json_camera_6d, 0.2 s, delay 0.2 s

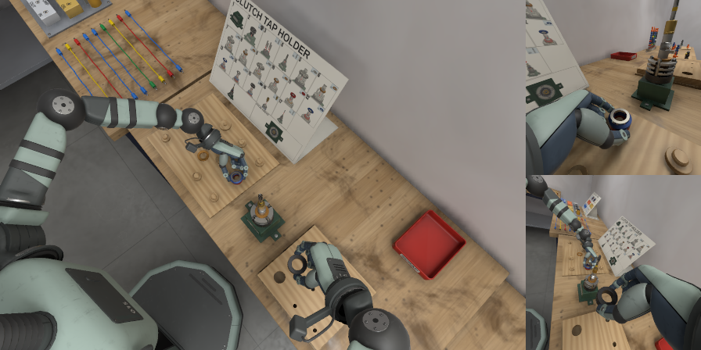R 65 162 556, -42 30 86, 9 -92 37, 17, tips 12 19 104, 13 59 105, 5 38 53, -8 37 47. L -77 6 890, 13 93 36, -99 14 -1, 17, tips 12 -19 104, 13 -60 105, 5 -38 53, -9 -37 46. Base. Camera 847, -3 -38 -93
{"right": {"position": [0.065, 0.162, 0.556], "rotation": [-0.904, -0.234, -0.359, 0.091, -0.923, 0.373], "gripper": 0.017, "thumb": [0.012, 0.019, 0.104], "index": [0.013, 0.059, 0.105], "middle": [0.005, 0.038, 0.053], "ring": [-0.008, 0.037, 0.047]}, "left": {"position": [-0.077, 0.006, 0.890], "rotation": [0.060, 0.350, -0.935, -0.990, 0.142, -0.011], "gripper": 0.017, "thumb": [0.012, -0.019, 0.104], "index": [0.013, -0.060, 0.105], "middle": [0.005, -0.038, 0.053], "ring": [-0.009, -0.037, 0.046]}, "base": [0.000, 0.000, 0.000]}

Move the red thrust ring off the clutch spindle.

{"right": {"position": [0.065, 0.162, 0.556], "rotation": [-0.903, -0.234, -0.359, 0.091, -0.923, 0.373], "gripper": 0.002, "thumb": [0.015, 0.040, 0.098], "index": [0.015, 0.040, 0.099], "middle": [0.005, 0.038, 0.053], "ring": [-0.008, 0.037, 0.047]}, "left": {"position": [-0.077, 0.007, 0.890], "rotation": [0.061, 0.350, -0.935, -0.990, 0.142, -0.011], "gripper": 0.018, "thumb": [0.012, -0.018, 0.104], "index": [0.013, -0.061, 0.105], "middle": [0.005, -0.038, 0.053], "ring": [-0.009, -0.037, 0.046]}, "base": [0.000, 0.000, 0.000]}
